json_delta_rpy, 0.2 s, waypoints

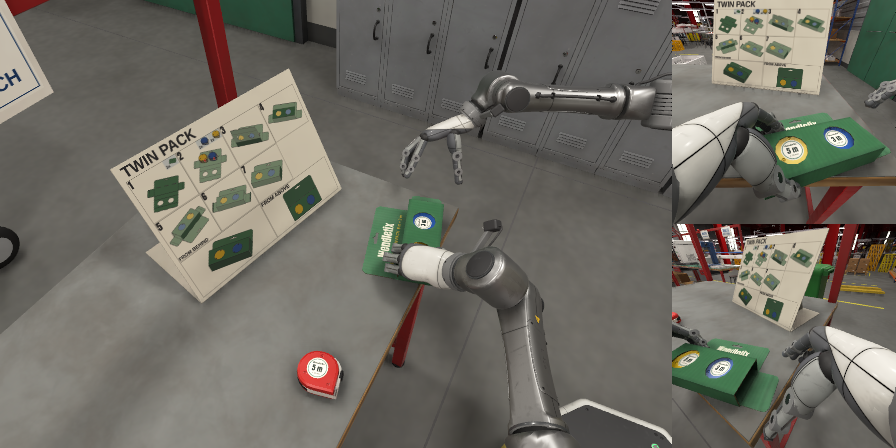R 693 -304 899, -10 56 -82, 98 18 0, 104, tips 9 -10 133, 24 107 136, 7 112 136, -12 113 131. L 652 -85 869, 11 -56 -82, -98 -18 0, 73, tips 11 -6 134, 25 -96 136, 6 -96 135, -11 -96 131. Base. Camera 583 493 1618, 26 -60 -75, -92 -40 0

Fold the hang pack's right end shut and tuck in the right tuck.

{"right": {"position": {"x": -12.2, "y": 1.0, "z": -1.2}, "rotation": {"roll": 1.2, "pitch": 0.0, "yaw": -2.0}, "thumb": {"thumb_x": -0.5, "thumb_y": -0.1, "thumb_z": 0.3}, "index": {"index_x": 0.3, "index_y": 4.7, "index_z": -1.7}, "middle": {"middle_x": 0.0, "middle_y": 0.2, "middle_z": 0.0}, "ring": {"ring_x": -0.1, "ring_y": 0.2, "ring_z": 0.0}}, "left": {"position": {"x": 2.6, "y": -0.1, "z": -0.1}, "rotation": {"roll": 0.0, "pitch": 0.1, "yaw": -2.0}, "grip": 0.55, "thumb": {"thumb_x": 1.7, "thumb_y": -35.2, "thumb_z": -5.1}, "index": {"index_x": -1.2, "index_y": 18.4, "index_z": -0.9}, "middle": {"middle_x": 0.0, "middle_y": 10.0, "middle_z": -1.0}, "ring": {"ring_x": -0.1, "ring_y": 3.6, "ring_z": 0.1}}, "base": {"forward": -0.2, "left": -0.2, "turn_left": 0.0}}
